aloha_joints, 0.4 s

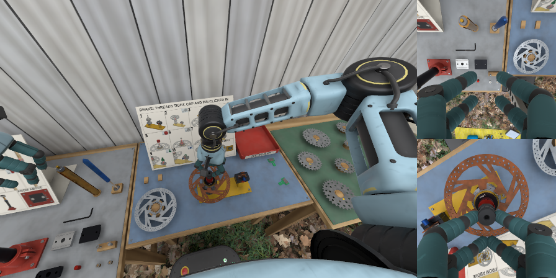R joints 106 32 -113 117 -84 72 -163, 387 -80 934, 0 0 -100, 45 89 0, 15, tips 18 -15 131, 19 16 131, -19 7 127, -19 -4 127. L joints 149 82 -127 119 -73 105 -53, 369 352 1099, 0 0 -100, 0 -100 0, 24, tips 19 20 131, 19 -20 131, -19 -20 131, -19 20 131. Torso joints 703. Base. Camera 130 -15 1400, 64 -14 -76, -21 -98 0
[2.593, 1.429, -2.216, 2.077, -1.277, 1.831, -0.928, 0.21, 0.019, 0.020, 0.131, 0.019, -0.020, 0.131, -0.019, -0.020, 0.131, -0.019, 0.020, 0.131, 1.851, 0.565, -1.968, 2.038, -1.469, 1.253, -2.839, 0.14, 0.018, -0.015, 0.131, 0.019, 0.016, 0.131, -0.019, 0.007, 0.127, -0.019, -0.004, 0.127, 0.703, 0.000, 0.000, 0.000]

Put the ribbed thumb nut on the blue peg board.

[2.593, 1.430, -2.216, 2.078, -1.278, 1.831, -0.928, 0.21, 0.019, 0.020, 0.131, 0.019, -0.020, 0.132, -0.019, -0.020, 0.132, -0.019, 0.020, 0.131, 1.885, 0.586, -1.945, 2.043, -1.426, 1.286, -2.761, 0.00, 0.018, 0.000, 0.124, 0.019, -0.007, 0.120, -0.019, -0.005, 0.121, -0.019, 0.006, 0.121, 0.703, 0.000, 0.000, 0.000]
